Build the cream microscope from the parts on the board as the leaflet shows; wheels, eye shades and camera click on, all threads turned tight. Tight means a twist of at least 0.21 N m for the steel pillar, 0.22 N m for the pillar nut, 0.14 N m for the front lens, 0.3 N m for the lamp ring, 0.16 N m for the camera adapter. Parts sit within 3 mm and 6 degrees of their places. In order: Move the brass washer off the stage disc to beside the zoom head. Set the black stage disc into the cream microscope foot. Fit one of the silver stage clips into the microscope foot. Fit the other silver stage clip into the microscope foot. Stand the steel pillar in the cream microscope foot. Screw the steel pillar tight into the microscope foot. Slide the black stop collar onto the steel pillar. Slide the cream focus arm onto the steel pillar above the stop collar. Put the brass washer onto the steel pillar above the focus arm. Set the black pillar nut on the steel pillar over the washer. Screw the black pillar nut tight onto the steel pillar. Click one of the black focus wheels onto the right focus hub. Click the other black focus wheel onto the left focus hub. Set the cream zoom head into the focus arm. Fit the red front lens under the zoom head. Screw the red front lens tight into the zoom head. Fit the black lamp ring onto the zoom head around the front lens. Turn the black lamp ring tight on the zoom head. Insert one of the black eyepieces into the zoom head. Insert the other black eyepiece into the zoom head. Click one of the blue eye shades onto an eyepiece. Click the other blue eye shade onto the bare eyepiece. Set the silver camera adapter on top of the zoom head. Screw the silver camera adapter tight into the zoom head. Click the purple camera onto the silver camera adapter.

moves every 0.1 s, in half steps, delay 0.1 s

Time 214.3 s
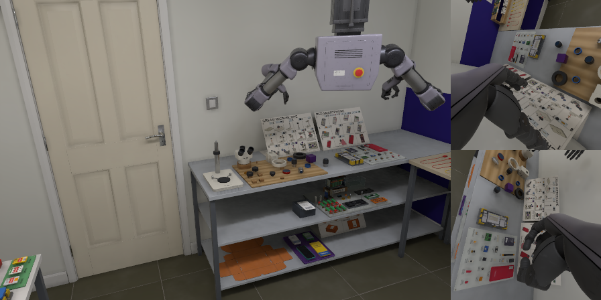C519 R753609769531591529407523529004t515533608i522560609m505544574r489540566l473538559e764595679 L580609801481591538403477507096t515510624i526398626m505396625r484397622l461402605e536595722

L498524498487466493500t500489500i499507499m500511500r501510500l501504502
L497536495481448492500t500489500m500511500r501511500l501506502
L499542496477440491500t500495500i499506499m500505500r500505500l501504501
L497542495477438493500t500496500i500504500m500505500r500504500l501503501
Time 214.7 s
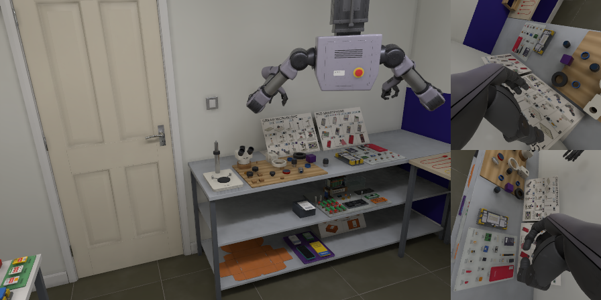C519 R753609769531591529407523529004t515533608i522560609m505544574r489540566l473538559e764595679 L579616799477595520404482479073t515496624i525407625m505409625r485410622l463409608e541600720

L495542497479438494500t500497500i500501500m500501500r500502500l500502501
L495544495479438494500t500492500i500501500m500502500
L493546494479436494500t500499500i500502500m500501500
L493546494478434496500
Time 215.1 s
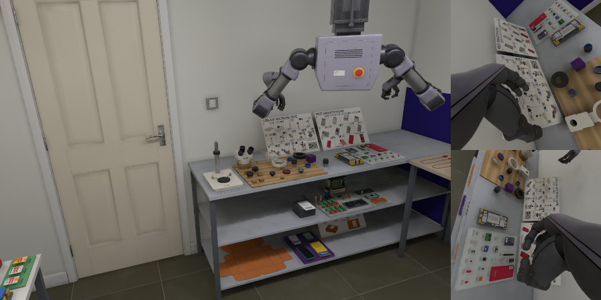C519 R753609769531591529407523529004t515533608i522560609m505544574r489540566l473538559e764595679 L578625797480598493422480441065t515491624i524410625m505411625r486412622l463412609e548606717

L493544494480436496500i500502500
L493544494482438498500t500502500
L491546494482436500500
L493548494482434500500
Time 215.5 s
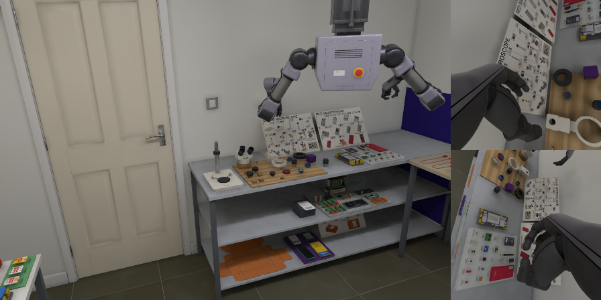C519 R753609769531591529407523529004t515533608i522560609m505544574r489540566l473538559e764595679 L577635795492595471458470414065t515493624i524413625m505412625r486412622l463412610e556611715

L491548492483434503500
L491546492485436503500
L492548490487436505500
L492550490488436508500
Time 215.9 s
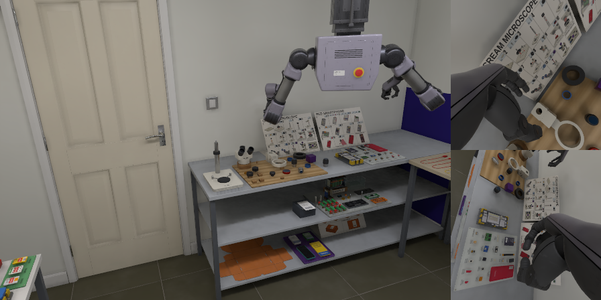C519 R753609769531591529407523529004t515533608i522560609m505544574r489540566l473538559e764595679 L576645793509591459504458409066t515493624i524413625m505412625r486412622l463412610e563615713

L492550488488434510500
L492550488489436512500
L492550488493436513500
L494550489495436515500
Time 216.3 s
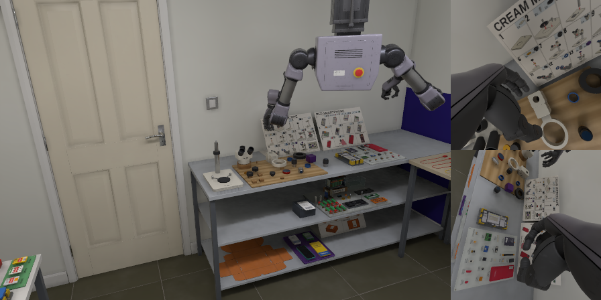C519 R753609769531591529407523529004t515533608i522560609m505544574r489540566l473538559e764595679 L574657791524588459549453427066t515493624i524413625m505412625r486412622l463412610e572618711

L495552487494436519500
L495554487498436520500
L495556485502436523500
L495556485503440527500
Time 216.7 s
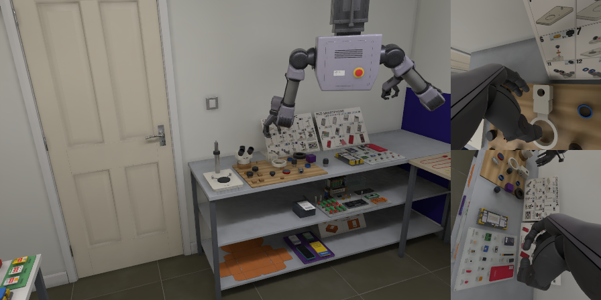C519 R753609769531591529407523529004t515533608i522560609m505544574r489540566l473538559e764595679 L573668788529591470583461461066t515493624i524413625m505412625r486412622l463412610e581620710

L497556485504440529500
L497560483508440530500
L498562481514444533500
L498564481518448534500
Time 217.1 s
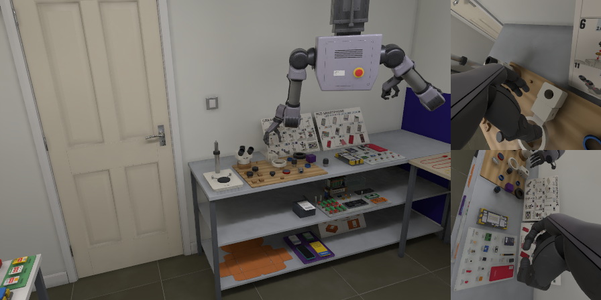C519 R753609769531591529407523529004t515533608i522560609m505544574r489540566l473538559e764595679 L572681785518597486598482503066t515493624i524413625m505412625r486412622l463412610e591621711

L499554485516458530500
L498540489514470523500
L499522494510484512500
hold
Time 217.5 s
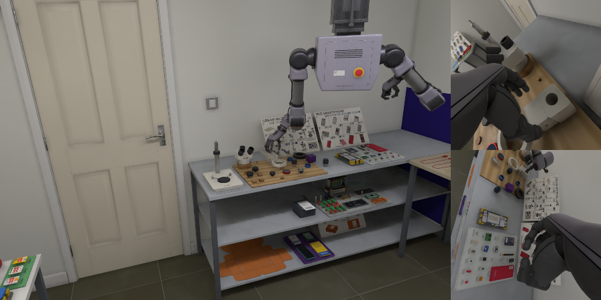C519 R753609769531591529407523529004t515533608i522560609m505544574r489540566l473538559e764595679 L571692783501600499596500529066t515493624i524413625m505412625r486412622l463412610e596620712

hold
hold
L502516500
L502530502
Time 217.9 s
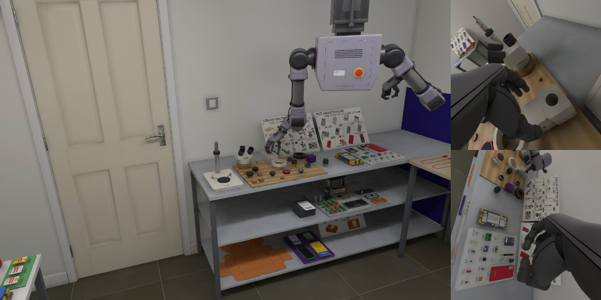C519 R753609769531591529407523529004t515533608i522560609m505544574r489540566l473538559e764595679 L571693782500600500595500530066t515493624i524413625m505412625r486412622l463412610e596620712

L502536502
L500536502
L500534500
L500528502
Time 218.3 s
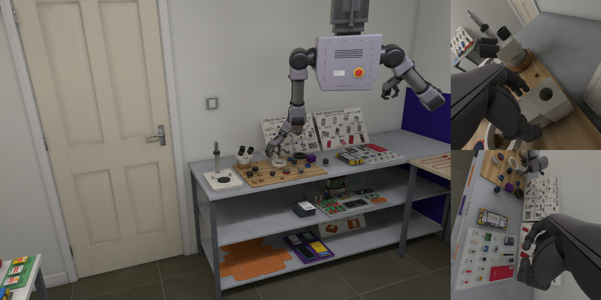C519 R753609769531591529407523529004t515533608i522560609m505544574r489540566l473538559e764595679 L571701783500600500595500530066t515493624i524413625m505412625r486412622l463412610e597619716

L502514502
L500504500
hold
hold
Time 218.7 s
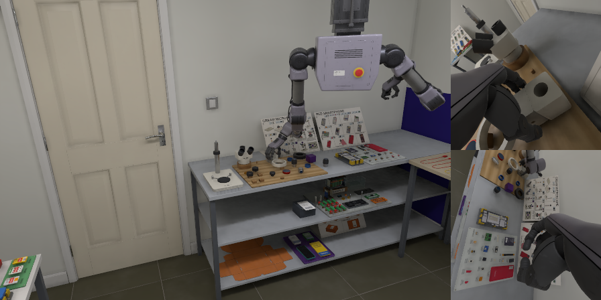C519 R753609769531591529407523529004t515533608i522560609m505544574r489540566l473538559e764595679 L571704783500600500595500530066t515493624i524413625m505412625r486412622l463412610e597619718

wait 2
Lt500496500i500504500m500503500r500503500l501503500
Lt500495500i500505500m500505500r500505500l501504500
Lt500495500i500505500m500505500
Lt500495500i500505500m500505500r500505500l501503500
Lt500496500i500505500m500505500r500505500l501504500
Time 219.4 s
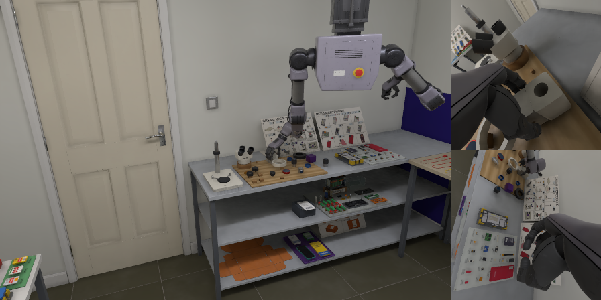C519 R753609769531591529407523529004t515533608i522560609m505544574r489540566l473538559e764595679 L571704783500600500595500530056t515489624i524418625m505417625r486417622l464416610e597619717

Lt500496500i500505500m500505500r500505500
Lt500496500i500500501m500505500r500505500l501503500
Lt500496500i500499500m500499500r500505500l501503500
Lt500496500m500499500r500505500l501503500
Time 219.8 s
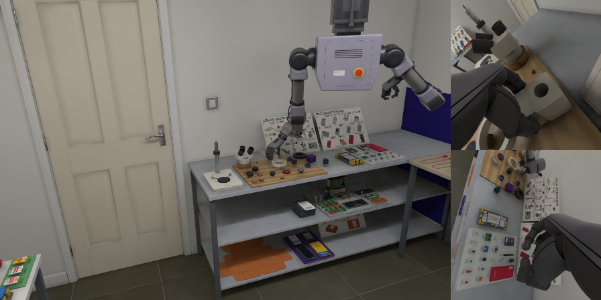C519 R753609769531591529407523529004t515533608i522560609m505544574r489540566l473538559e764595679 L571704783500600500595500530048t515484624i523420626m505421625r487423622l465421610e597619717

Lt499500500i500502499m500501500r500501500l501504500
Lt501484497i499510499m500506499r500503499l501504500
Lt502469491i499518497m500511498r500505499
Lt504458485i498523495m500513497r500507499
